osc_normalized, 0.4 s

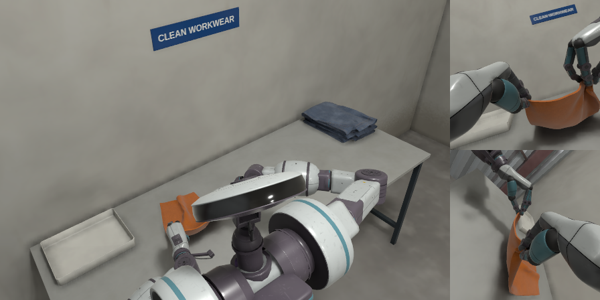R 595 -246 999, 37 14 -92, 27 93 25, 1, tips 19 45 153, 31 61 154, 6 72 155. L 594 -59 995, 69 -33 -64, -69 -5 -72, 0, tips 20 -50 153, 31 -63 155, 7 -61 154. Base. Camera -426 368 2176, 68 -45 -58, -58 -81 -4

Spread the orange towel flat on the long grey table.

[-0.097, 0.001, -0.105, 0.000, 0.000, 0.000, 1.00, 0.000, 0.000, 0.000, 0.000, 0.000, 0.000, 0.000, 0.000, 0.000, -0.071, -0.004, -0.082, 0.004, 0.015, 0.000, 1.00, 0.000, 0.000, 0.000, 0.000, 0.000, 0.000, 0.000, 0.000, 0.000, 0.000, 0.000, 0.000]
